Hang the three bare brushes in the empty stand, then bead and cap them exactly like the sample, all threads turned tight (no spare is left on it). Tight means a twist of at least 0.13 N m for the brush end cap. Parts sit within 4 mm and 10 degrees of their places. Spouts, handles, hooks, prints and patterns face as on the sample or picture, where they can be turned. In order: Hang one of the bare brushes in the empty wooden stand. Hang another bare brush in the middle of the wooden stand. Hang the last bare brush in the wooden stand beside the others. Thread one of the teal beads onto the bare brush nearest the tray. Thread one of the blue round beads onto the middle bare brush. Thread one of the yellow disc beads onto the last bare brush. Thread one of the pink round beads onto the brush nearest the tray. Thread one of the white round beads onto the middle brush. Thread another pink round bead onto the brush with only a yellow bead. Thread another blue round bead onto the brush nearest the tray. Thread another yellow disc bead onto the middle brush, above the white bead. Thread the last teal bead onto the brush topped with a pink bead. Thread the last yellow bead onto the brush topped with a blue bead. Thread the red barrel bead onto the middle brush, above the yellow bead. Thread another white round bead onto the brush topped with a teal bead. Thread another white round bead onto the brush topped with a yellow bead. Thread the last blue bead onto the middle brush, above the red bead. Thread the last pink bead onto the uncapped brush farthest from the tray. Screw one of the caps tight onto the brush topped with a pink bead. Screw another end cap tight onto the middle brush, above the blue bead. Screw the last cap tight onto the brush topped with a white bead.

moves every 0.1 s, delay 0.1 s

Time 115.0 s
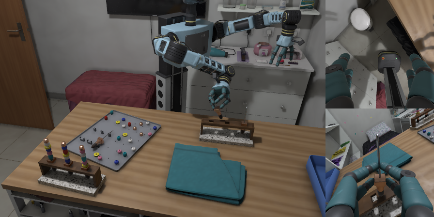C531 R565657518467528410416535542000t519492630i519506631m481519631r481483631e514606550 L656630585500600500422500438112t519566631i519434631m481434631r481566631e646595658

R536497491498476536500
R519501485499485522500
R507503487
hold
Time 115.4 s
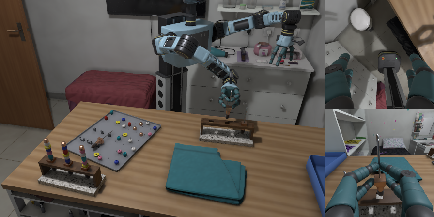C531 R576656515480515403402500520000t519492630i519506631m481518631r481483631e527602556 L656630585500600500422500438112t519566631i519434631m481434631r481566631e646595658

hold
hold
hold
R498503501500500497500
R498508501500501496500
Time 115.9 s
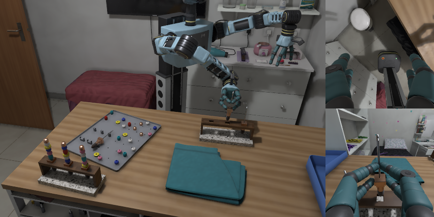C531 R577656513482515403402498518000t519492630i519506631m481519631r481483631e527602556 L656630585500600500422500438112t519566631i519434631m481434631r481566631e646595658

R498518501500501495500
R498527500500501495500
R498531500
R498531501
